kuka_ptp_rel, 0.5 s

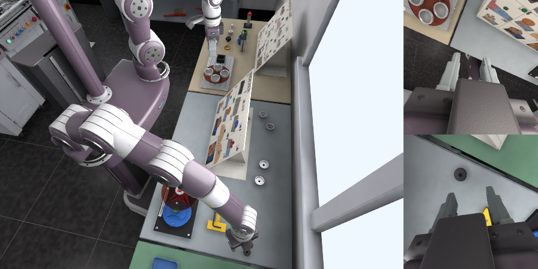R joints 3 61 33 46 -11 34 51, 580 -234 871, 11 -11 -99, -71 -70 0, 53. L joints 52 -1 19 125 1 38 -26, 229 401 1131, 0 0 -100, 45 -89 1, 38. Torso joints 825. Base. Camera 520 -375 1737, -23 50 -84, 93 38 -3

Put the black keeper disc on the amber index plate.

R: PTP_REL {A1 -0.40, A2 10.67, A3 -7.66, A4 -9.80, A5 -1.68, A6 6.70, A7 8.94}
L: PTP_REL {A1 0.11, A2 -0.08, A3 0.01, A4 0.08, A5 0.04, A6 -0.02, A7 -0.14}
